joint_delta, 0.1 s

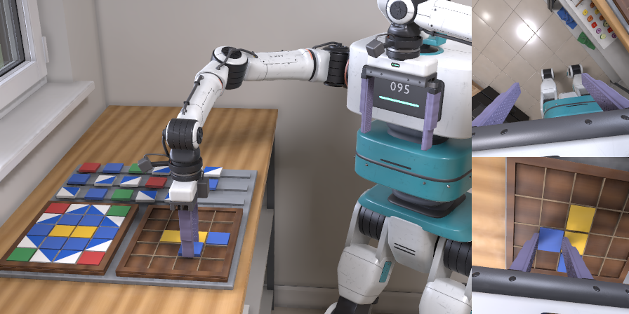R joints 99 24 -113 58 108 -79 84, 602 -220 42, 0 0 -100, -81 -59 0, 47. L joints 129 29 -86 113 -49 97 -92, 295 79 283, 0 0 -100, 0 -100 0, 128. Torso joints 350. Base. Camera 1394 681 787, -66 -63 -41, -68 73 -2

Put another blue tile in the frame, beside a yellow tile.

R499500500500500500500510
